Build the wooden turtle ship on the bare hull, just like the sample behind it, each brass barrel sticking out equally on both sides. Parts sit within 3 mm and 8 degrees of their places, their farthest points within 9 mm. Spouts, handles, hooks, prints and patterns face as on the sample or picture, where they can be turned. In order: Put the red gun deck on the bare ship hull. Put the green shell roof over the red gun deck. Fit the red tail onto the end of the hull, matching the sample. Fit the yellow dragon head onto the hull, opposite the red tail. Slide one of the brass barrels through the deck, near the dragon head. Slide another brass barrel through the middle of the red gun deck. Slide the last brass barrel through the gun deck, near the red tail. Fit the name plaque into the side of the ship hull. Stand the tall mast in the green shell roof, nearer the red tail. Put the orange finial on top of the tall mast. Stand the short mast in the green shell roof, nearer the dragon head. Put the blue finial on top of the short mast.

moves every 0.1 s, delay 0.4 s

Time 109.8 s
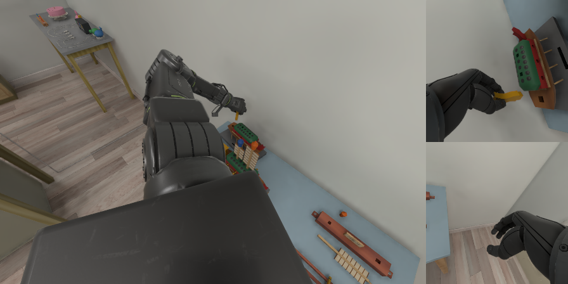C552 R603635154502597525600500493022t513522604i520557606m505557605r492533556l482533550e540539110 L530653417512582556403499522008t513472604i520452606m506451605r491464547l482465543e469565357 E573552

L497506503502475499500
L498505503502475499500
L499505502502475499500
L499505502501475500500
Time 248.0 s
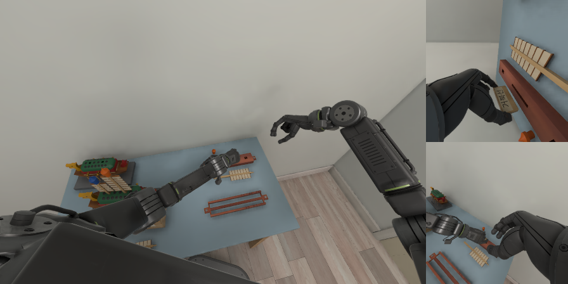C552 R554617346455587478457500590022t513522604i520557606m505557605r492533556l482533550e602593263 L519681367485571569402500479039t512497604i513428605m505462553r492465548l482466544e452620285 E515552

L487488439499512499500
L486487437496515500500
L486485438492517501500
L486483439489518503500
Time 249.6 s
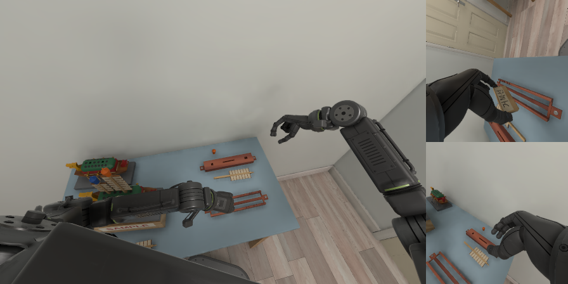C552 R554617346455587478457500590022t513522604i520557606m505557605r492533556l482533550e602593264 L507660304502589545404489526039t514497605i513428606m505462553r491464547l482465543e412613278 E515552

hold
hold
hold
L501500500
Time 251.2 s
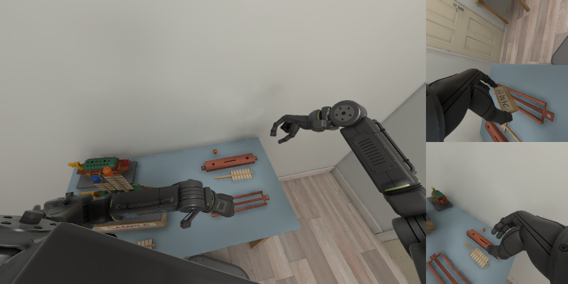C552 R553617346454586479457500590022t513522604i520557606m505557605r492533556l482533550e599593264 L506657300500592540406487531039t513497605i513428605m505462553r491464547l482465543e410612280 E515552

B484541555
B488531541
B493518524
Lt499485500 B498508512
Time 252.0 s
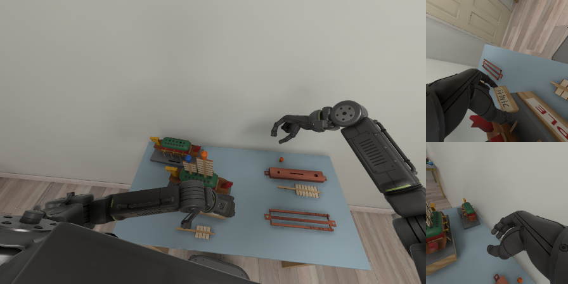C552 R555617346456587478457501590022t513522604i520557606m505557605r492533556l482533550e605593264 L508657299501592540406488531039t513497605i513428605m505462553r491464547l482465543e415613280 E515552

B497553566
B497552565
B497545557
B498534544
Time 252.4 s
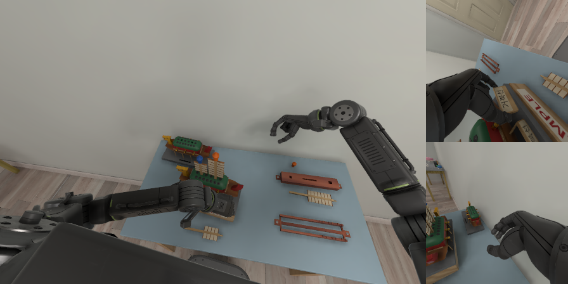C552 R552618347454586478457500591022t513522604i520557606m505557605r492533556l482533550e597593265 L504657300499592540406486531039t512497605i513428605m505462553r491464547l482465543e407612281 E514552

B499521528
Lt502485500
hold
hold
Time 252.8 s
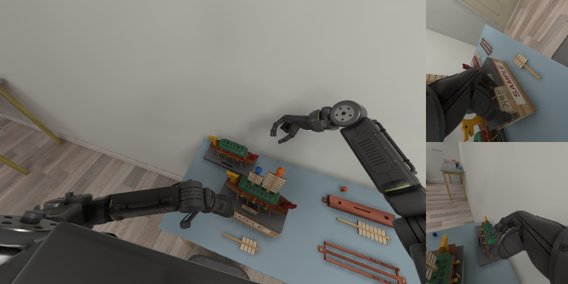C552 R555617345456587478457501590022t513522604i520557606m505557605r492533556l482533550e605593262 L508657299501592539406488531039t512497605i513428605m505462553r491464547l482465543e415612278 E515552

hold
hold
hold
hold
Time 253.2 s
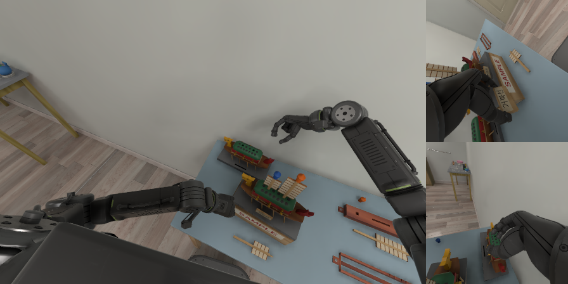C552 R555617346455587478457501590022t513522604i520557606m505557605r492533556l482533550e603593263 L508657299501592540406488531039t513497605i513428605m505462553r491464547l482465543e414613280 E515552

hold
hold
hold
hold
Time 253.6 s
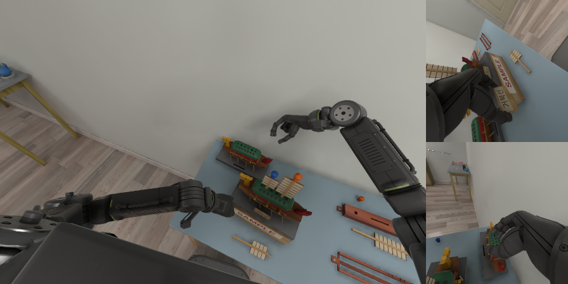C552 R554617346455587478457500590022t513522604i520557606m505557605r492533556l482533550e602593264 L507657299501592540406487531039t513497605i513428605m505462553r491464547l482465543e412612280 E515552

hold
R499500499 L499501499
R499505499e499506501 L499506499e500506501
R500514499e499515501 L500514499e500515501
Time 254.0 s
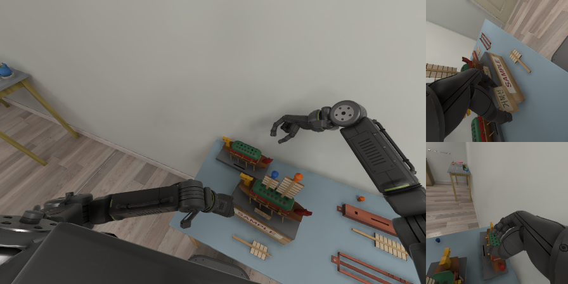C552 R554617346455587478457500590022t513522604i520557606m505557605r492533556l482533550e601593264 L506657299500592540406487531039t513497605i513428605m505462553r491464547l482465543e412612280 E515552

R500524499e499524501 L500523499e501523500
R500531499e498528500 L500530499e501527500
R499531499e499528500 L500531499e501528500
R499529499e499528501 L499530499e500528500
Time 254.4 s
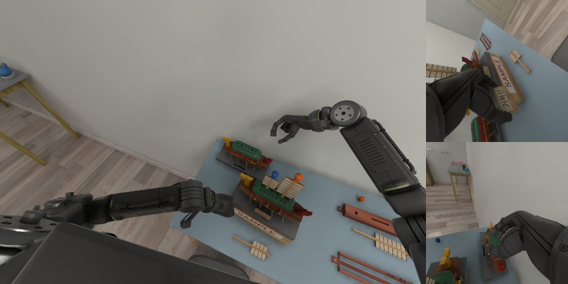C552 R554617346455587478457500590022t513522604i520557606m505557605r492533556l482533550e602593264 L507657299501592540406487531039t513497605i513428605m505462553r491464547l482465543e412612280 E515552

R499528499e499528501 L499528499e500528500
R500524499e500527501 L499525499e500527501
R500517499e500522502 L500517499e500523502
hold
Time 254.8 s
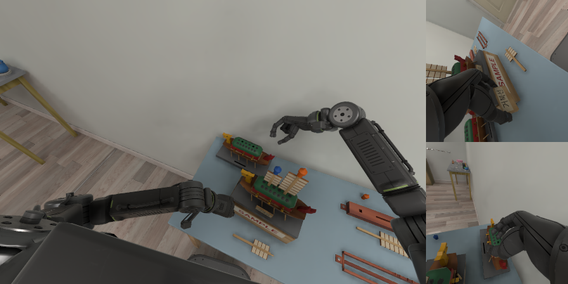C552 R554619346455587478457500590022t513522604i520557606m505557605r492533556l482533550e601594263 L507658299500592539406487531039t513497605i513428605m505462553r491464547l482465543e412613280 E515552

hold
hold
hold
R499500498 L496497505500502500500
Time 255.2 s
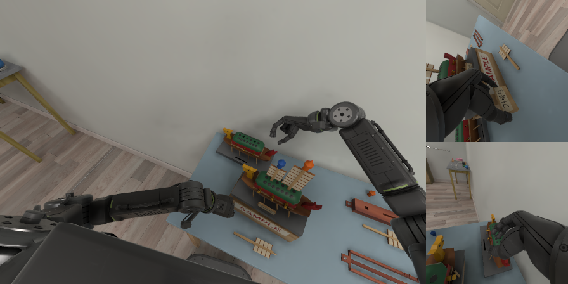C552 R554618346455587478457500590022t513522604i520557606m505557605r492533556l482533550e602593264 L506658299501592540406487531039t513497605i513428605m505462553r491464547l482465543e412612280 E515552

L493493512500505500500
L488487524501508499500
L485483534502510497500
L488481546505510494500
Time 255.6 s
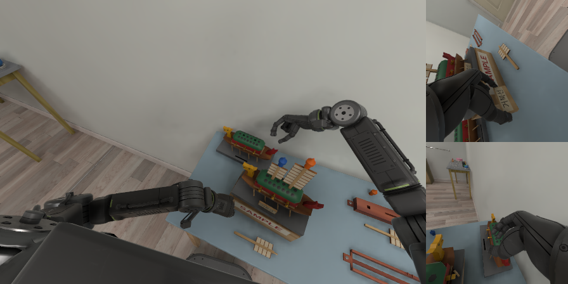C552 R554617346455587479457500590022t513522604i520557606m505557605r492533556l482533550e602593264 L507657299501592540406487531039t513497605i513428605m505462553r491464547l482465543e412612280 E515552

L493481555508508490500
L504484560511506488500
L513488561512504487500
L523493559511503488500
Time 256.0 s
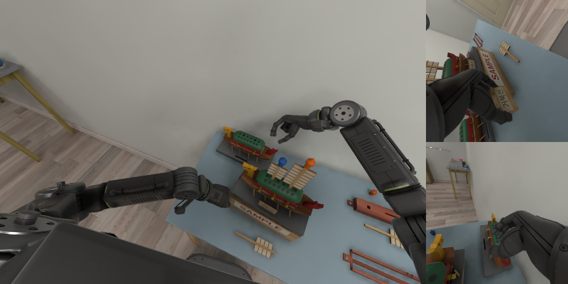C552 R554617346455587478457500590022t513522604i520557606m505557605r492533556l482533550e602593264 L503653308506591541409488539039t513497605i513428605m505462553r491464547l482465543e409607285 E515552

L530498557510503489500
L536503554509504491500
L540507552508504493500
L543512548507505496500
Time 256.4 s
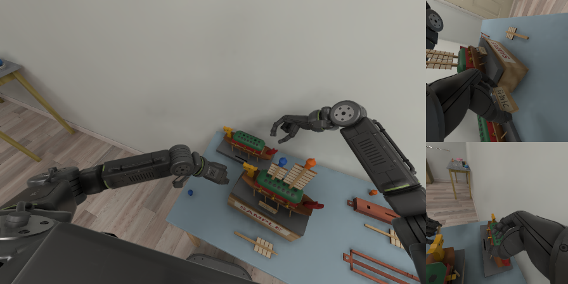C552 R554617346455587478457500590022t513522604i520557606m505557605r492533556l482533550e602593264 L505648327520585549411495545039t513497605i513428605m505462553r491464547l482465543e407601291 E515552

L544517544506505497500
L540525536505504498500
L533530527505502498500
L522532516t500485499
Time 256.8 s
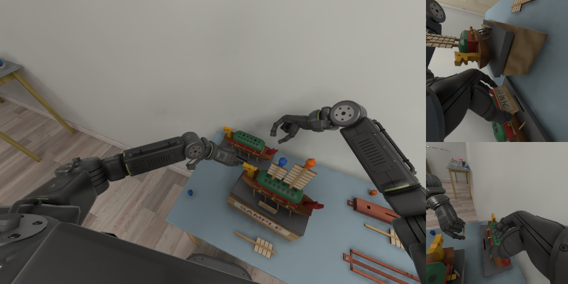C552 R554617346455587478457500590022t513522604i520557606m505557605r492533556l482533550e602593263 L517649346531577556412500548039t513497605i513428605m505462553r491464547l482465543e418602299 E515552

L511531506503500499500
L504527500
L501522498
L500514498
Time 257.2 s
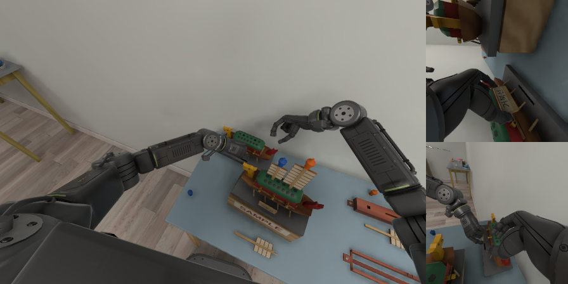C552 R554617346455587478457500590022t513522604i520557606m505557605r492533556l482533550e601593263 L529657359535573559415499552039t513497605i513428605m505462553r491464547l482465543e435604304 E515552

L500508498
hold
hold
hold
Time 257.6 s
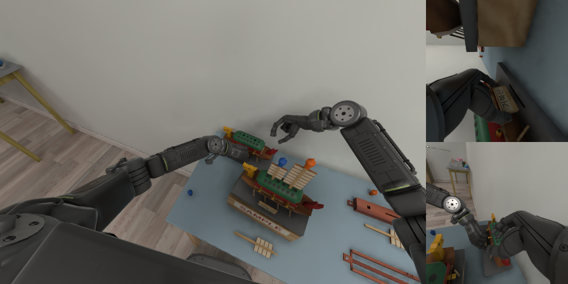C552 R554617346455587478457500590022t513522604i520557606m505557605r492533556l482533550e602593263 L531665360536572560415499552039t513496604i513428605m505462553r491464547l482465543e443607302 E515552

hold
hold
L499498499
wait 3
L499499498500499499500
L499500498
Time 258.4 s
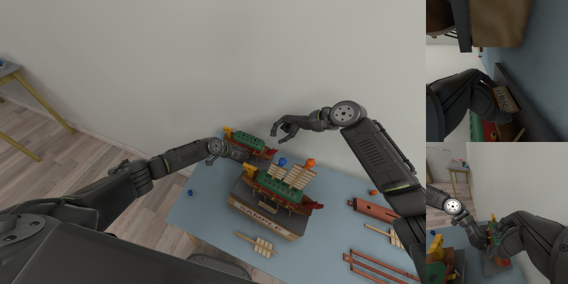C552 R554617346455587478457500590022t513522604i520557606m505557605r492533556l482533550e602593263 L531667360535572560414499552039t513496604i513428605m505462553r491464547l482465543e444608302 E515552

L498501498500500498500
L498501499501500498500
L499503499
L499504499
L500504498
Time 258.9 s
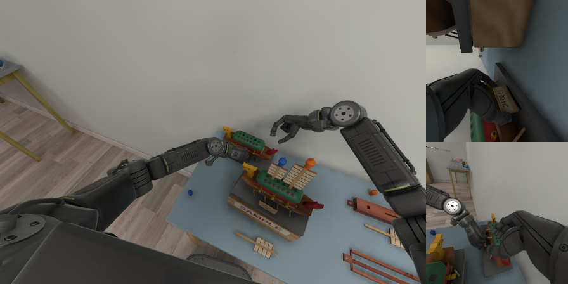C552 R554617346455587478457500590022t513522604i520557606m505557605r492533556l482533550e602593263 L531667360536572560414500551039t513496604i513428605m505462553r491464547l482465543e444608301 E515552

L499504498
hold
L499501499
hold
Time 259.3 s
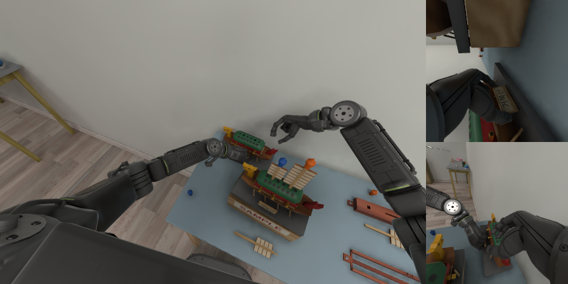C552 R554617346455587478457500590022t513522604i520557606m505557605r492533556l482533550e602593263 L531668360537571561414501551039t513496604i513428605m505462553r491464547l482465543e444609300 E515552

hold
hold
L499500499
L500501499499500501500
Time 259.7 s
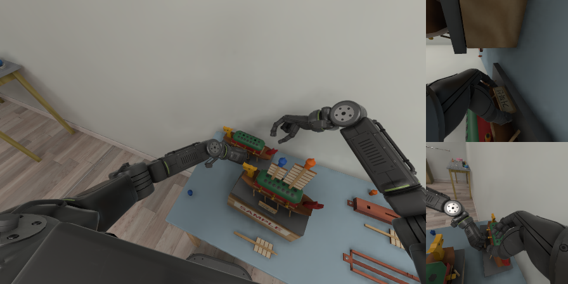C552 R554617346455587478457500590022t513522604i520557606m505557605r492533556l482533550e602593263 L531669359537571561414501551039t513496604i513428605m505462553r491464547l482465543e445610300 E515552

L500503499
L500503499498499501500
hold
hold
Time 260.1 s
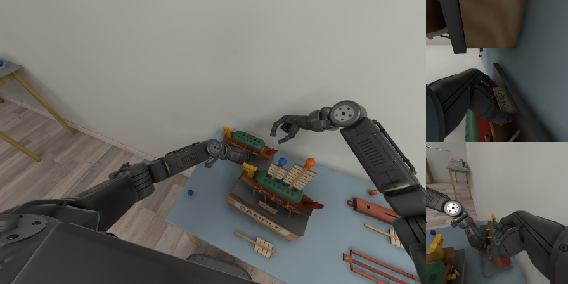C552 R554617346455587478457500590022t513522604i520557606m505557605r492533556l482533550e602593263 L531669360537571561414501551039t513496604i513428605m505462553r491464547l482465543e445610300 E515552

hold
Lt503485500
hold
hold
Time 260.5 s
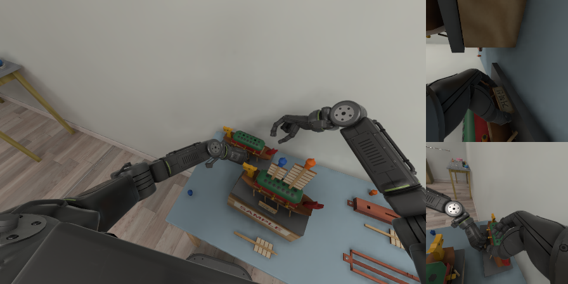C552 R554617346455587478457500590022t513522604i520557606m505557605r492533556l482533550e602593263 L531670360536572560414501551039t512496604i513428605m505462553r491464547l482465543e446610300 E515552

Rt500499500i500502500
Rt500492502i499510502m500494497
Rt500481502i497521501m499484482
Rt500473500i496526499m500480466
Rt500476497i495521496m502489465
Ri495512497m501497477
hold
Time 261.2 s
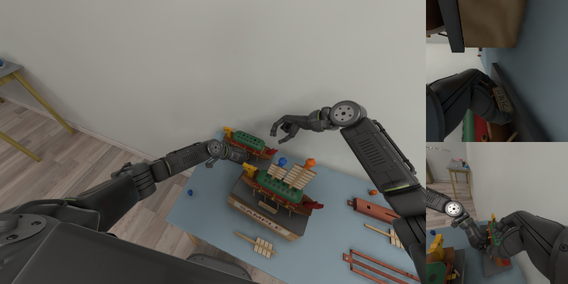C552 R554617346455587478457500590025t513520605i520560606m505555604r492533556l482533550e602593263 L531670360535572560414501551039t512497604i513428605m505462553r491464547l482465543e446610300 E515552

hold
Rm500500499
R502500497500501499500t500508500i499495501 Lt501493500i500507500
R507503494500502498500t500513496i499490499 Lt499500500i500501500
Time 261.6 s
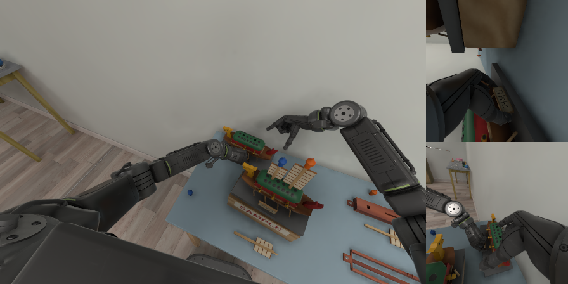C552 R554617346455587478457500590057t513492604i515586605m505537566r492533556l482533550e602593263 L531670360535572560414501551039t512497604i513428605m505462553r491464547l482465543e446610300 E515552

R516507488500504496500t500515489i500485491 Lt500501500i500499500
R526512482500507494500t500512488i500486487 Lt500502500i500499500
R536516475500509492500t501511491i501490489 Lt501502500i501498500
R543520470500511490500t501511496i501491495 Lt501503500i501498500
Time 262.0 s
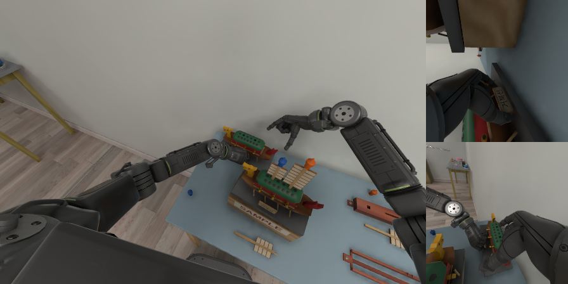C552 R554617345455587479458501591054t513495604i513586605m505537563r492533556l482533550e602593263 L531670360535572560414501551039t512497604i512427605m505462553r491464547l482465543e446610300 E515552

R548522467500512489500t501509498i501490499 L499495497t501504500i500494500m500501504r500500502l500501503
R550523465500512488500i501489500 L497489495t501502500i500494500m500501506r500501503
R550523465499513488500t501504500i501495500 L494480491m500501506r500502506
R550523465499513488500t500503500i500499499 L491472487498499500500m500500505r500500504l501501504
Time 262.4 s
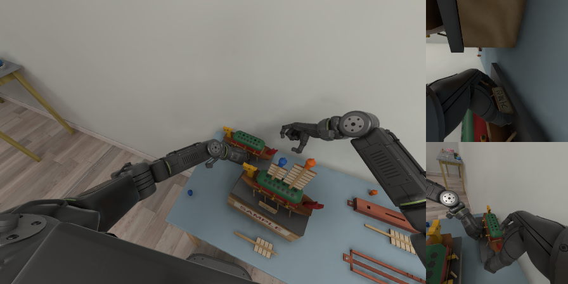C552 R563622340460590482465503594028t513512592i513568592m505537563r492533556l482533550e606593256 L531671359535572559414501551043t512500604i513425605m505462553r491464547l482465543e446610300 E515552

R550523466499513488500t500503499i501493497m500500499r500500499l500500499 L491469487494498499500m500500504r500500503l501501503
R550523466500512488500t499498500i500498500r500501500l500501500 L493472490488495498500r500500502
R550523465500512487500t500502500 L495477494483492497500l500500501
R551523466500513487500t501509497i501493497m500500499r500500499l500500499 L497481498480490496500r500500502l500500501
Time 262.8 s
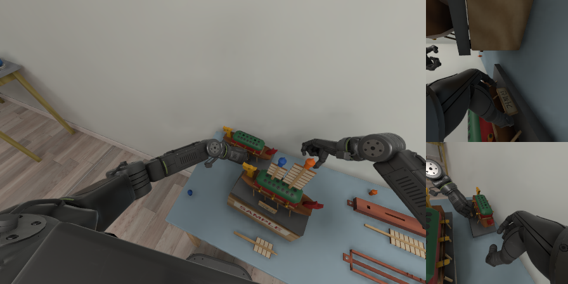C552 R580630329469594487480507598015t514520591i514557592m505537563r492533556l482533550e614591241 L530667358535572560414500550048t513502604i513419605m505464559r491466551l481466546e443609301 E515552

R550524465499513487500t501501500i500501500m500500501r500499500l500499500 L497483500479489496500
R550524466499513488500t500502499i500498499m500500501 L497483502479489496500r500500501
R550524466499513488500t500498501i499504502r500500501l500500501 L498483503479489496500l500500501
R550523466500513488500t500499501 L498482504478488496500
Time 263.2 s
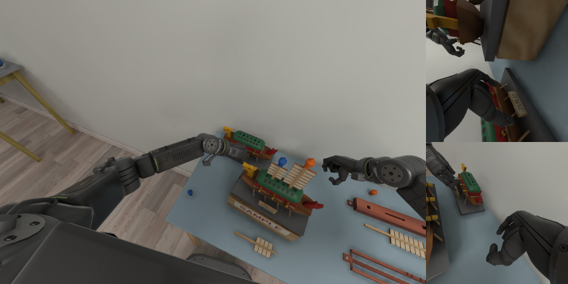C552 R598638318481598491495509600012t514521590i515555591m505537562r492534556l482533550e620585228 L528658355533579551411509544048t513502604i513419605m505464562r491466554l482467549e436606302 E515552

R550523466500513487500 L499480506479488496500
R550523466500513487500 L500479507479488496500l501501500
R550523466499513487500 L501477509480488496500e504490510
R550524466499513488500 L502475511480487495500e504489511
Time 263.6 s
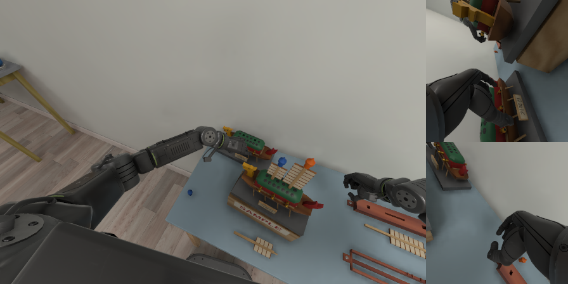C552 R615646308493599492512509599008t514524590i515554591m505537562r492533556l482533550e623578218 L527653355531588535407522529048t513502604i513419605m505464562r491466555l482467550e435605304 E515552

R550524466499513488500 L503472513480486495500
R549524466500513488500 L505469515480486495500
R546525468500512488500 L508465516481486494500
R539527472500510490500e494516497 L511462517481486494500
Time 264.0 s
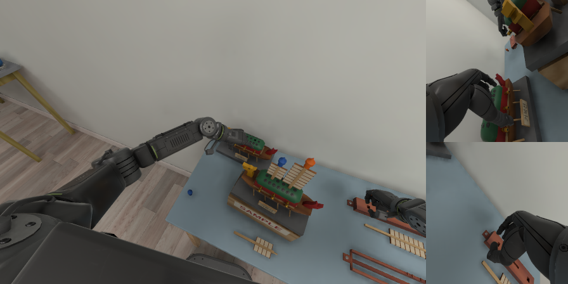C552 R632654297506600492528506596010t514523590i514555591m505537562r492534556l482533550e624573212 L528647358532593518405531509048t513502604i513419605m505464562r491466555l482467550e436602306 E515552

R529527480500507493500 L514460516481485494500
R517524488 L517458515481485495500
R507518494 L519458513482485495500
R501510498 L521457511482485495500
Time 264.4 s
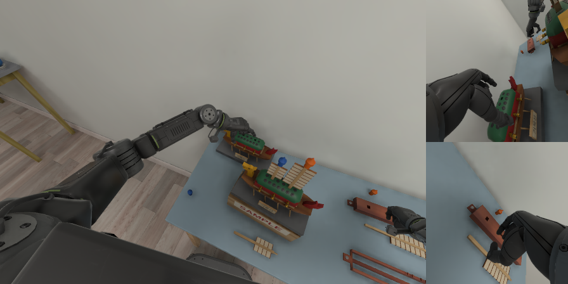C552 R649662286517598490541502591010t514523590i514555591m505537562r492534556l482533550e623574209 L530636362536593502408536487048t513502604i513419605m505464562r491466555l482467550e438598310 E515552

L522457507481485495500
R498500499500500499500 L522457504481485496500
L524458501481485496500
L525458499481485497500
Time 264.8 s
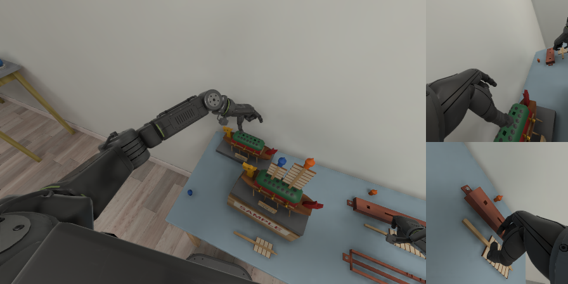C552 R655670282521597489546500589010t514523590i514555591m505537562r492534556l482533550e621580209 L536623367542590488414535463048t513502604i513419605m505464562r491466555l482467550e442593314 E515552

L526459496481485497500
L526459493481484497500e515479509
L527460490481484497500e515479508
L528460488481484496500e517480507
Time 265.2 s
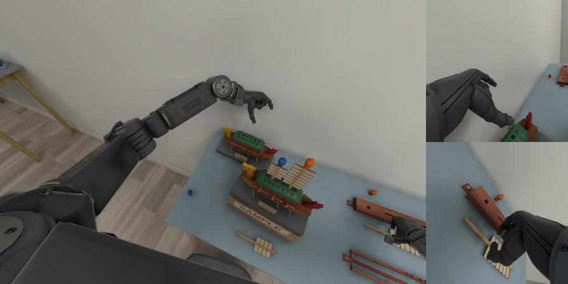C552 R655671282521597489546500589010t514523590i514555591m505537562r492534556l482533550e620581209 L544609368549584477423529442048t513502604i513419605m505464562r491466555l482467550e447587318 E515552

L529460486481485496500e519481505
L531460483481485496500
L531461482482485496500
L530464481484486497500
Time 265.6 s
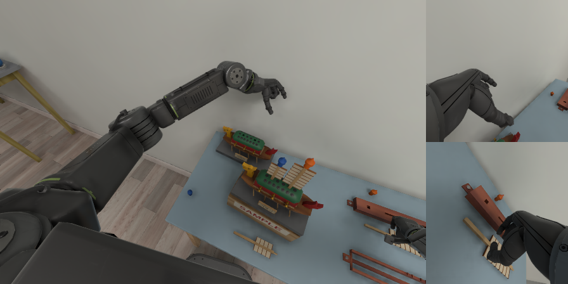C552 R655671282522597489546500589010t514523590i514555591m505537562r492534556l482533550e620581209 L554596366556577469436516425048t513502604i513419605m505464562r491466555l482467550e452580321 E515552

L525470483487488497500
L518477486490491498500
L511485490493494498500
hold
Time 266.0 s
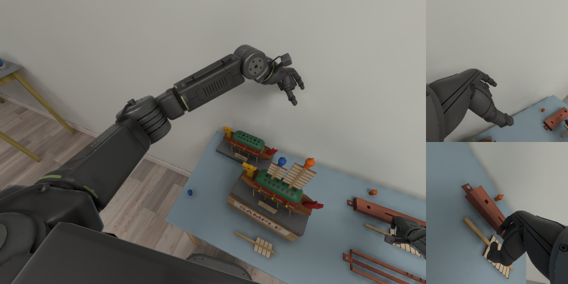C552 R655671282521597489546500589010t514523590i514555591m505537562r492534556l482533550e620581209 L565583361565567464450501413048t513502604i513419605m505464562r491466555l482467550e458574322 E515552

hold
hold
L499499499
hold
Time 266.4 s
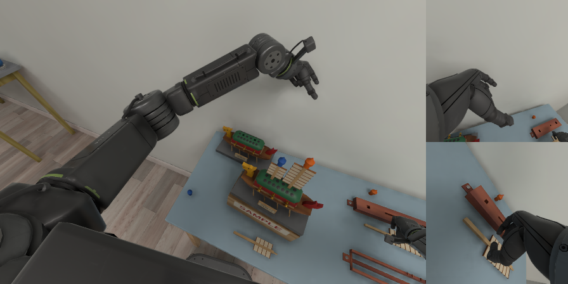C552 R655671282521597489546500589010t514523590i514555591m505537562r492534556l482533550e620581209 L571575357570561463459492409048t513502604i513419605m505464562r491466555l482467550e464570322 E515552

R499500499
R500506499
R500512499
R501518499
R501520499
R501518498
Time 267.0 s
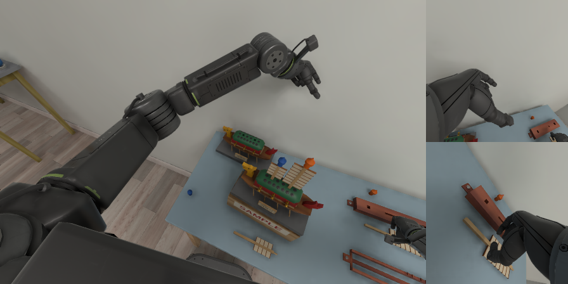C552 R655671282521597489546500589010t514523590i514555591m505537562r492534556l482533550e620581209 L572575356570561463459492409048t513502604i513419605m505464562r491466555l482467550e465570322 E515552

R501515498
R500510498
hold
hold
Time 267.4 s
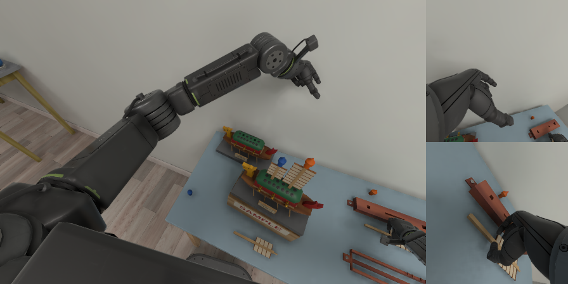C552 R656677282521597489546500589010t514523590i514555591m505537562r492534556l482533550e619585210 L572575357570561463459492409048t513502604i513419605m505464562r491466555l482467550e465570322 E515552

hold
Rt500503500i500498501
R499501499t500505500i500496501
hold
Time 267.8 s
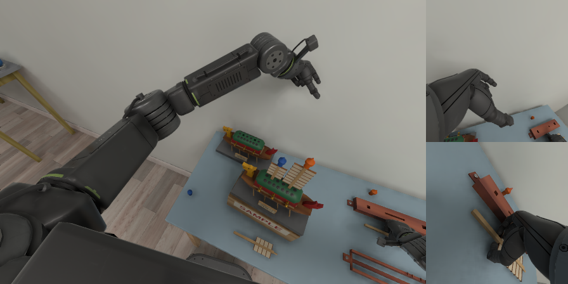C552 R657680282522597489546500589010t514523590i515555591m505537562r492534556l482533550e617589212 L572575357570561463459492409048t513502604i513419605m505464562r491466555l482467550e465570322 E515552

Ri500495500
Ri500495500
Rt500501500
Rt500502500i500496501
Rt500498500i500500501
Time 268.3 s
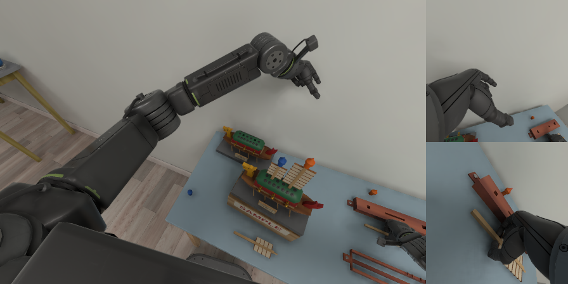C552 R657680282522597489546500589004t514527590i515552591m505537562r492534556l482533550e617589212 L572575357570561463459492409048t513502604i513419605m505464562r491466555l482467550e465570322 E515552

R499499498t500501499i500499499m500500499r500500499l500500499
R499497498t501504498i501497498m500500497r500500497l500500498
R499493498t501505498i501496498l501500498
R499490499m500500497r500500497l501500498
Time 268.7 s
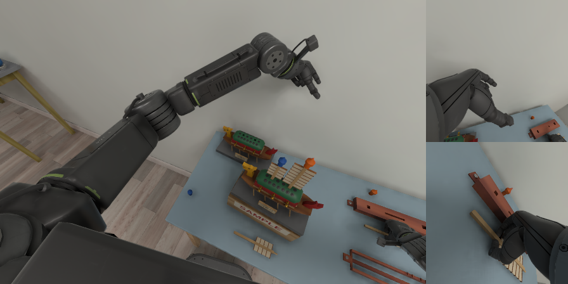C552 R657680282522597489546500589001t514529590i515548591m505537562r492534556l482533550e617589212 L572575357570561463459492409048t513502604i513419605m505464562r491466555l482467550e465570322 E515552

R498488499t500502500i500498500m500500497l501500498
R498487499t500501500r500500498l500500498
R498486499m500500498
R499486499t500502499r500501499l500501499
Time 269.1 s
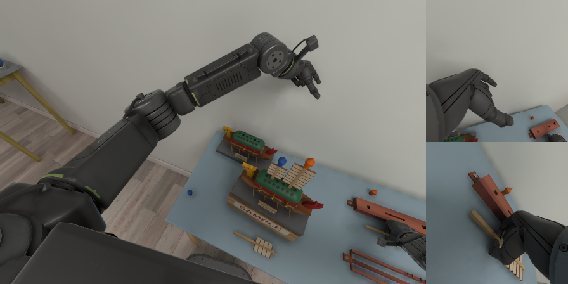C552 R657680281521597489546500589000t515530590i516547590m505537560r492534554l482533549e617588211 L572575356570561463459492409048t513502604i513419605m505464562r491466555l482467550e465570322 E515552

R499488500
R499492499
hold
hold
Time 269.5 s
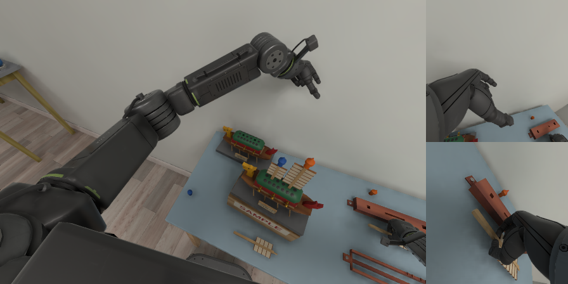C552 R657676281522597489546500589000t515529590i516547591m505537557r492533551l482533546e619585210 L572575357570561463459492409048t513502604i513419605m505464562r491466555l482467550e465570322 E515552

hold
hold
Rt501505498i501495498
R499498499t501507497i501493496m500500499r499501498l500500499
